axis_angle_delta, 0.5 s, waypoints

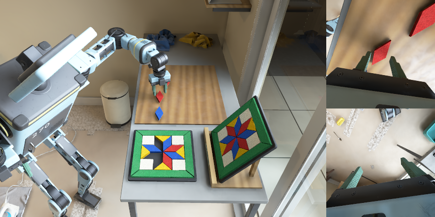R 332 -317 251, 0 0 -100, 20 98 0, 110. L 361 542 51, 0 0 -100, 62 79 0, 54. Base. Camera 977 -474 988, -38 64 -67, 86 51 0

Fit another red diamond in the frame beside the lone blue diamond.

left position: 0.0 -0.1 -2.0; rotation: -0.38 0.92 0.08 0.5
base: 0.0 0.0 0.0
